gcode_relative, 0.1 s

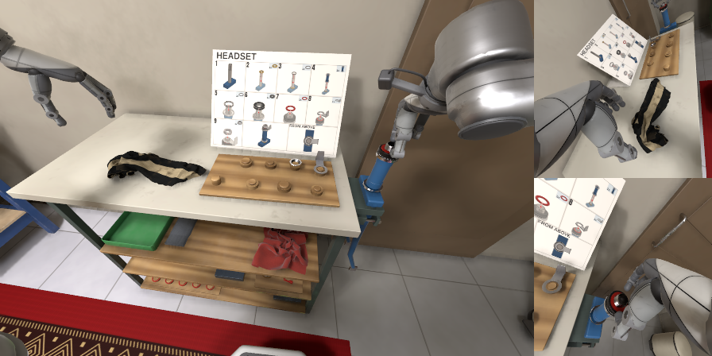R 544 -241 136, 0 0 -100, 94 -35 0, 29, tips 15 20 122, 16 82 124, 7 47 80, -11 43 71. L 554 481 177, 0 0 -100, -64 77 0, 81, tips 11 -2 134, 25 -100 136, 7 -100 135, -11 -100 131. Base. Head 5 42. Camera 137 8 390, 74 6 -67, 9 -100 0

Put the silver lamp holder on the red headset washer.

T1 G91 G1 X0.1 Y-0.3 Z7.9 A0.0 B0.0 C0.0 S28.7
T2 G91 G1 X0.0 Y0.0 Z0.0 A0.0 B0.0 C0.0 S81.2
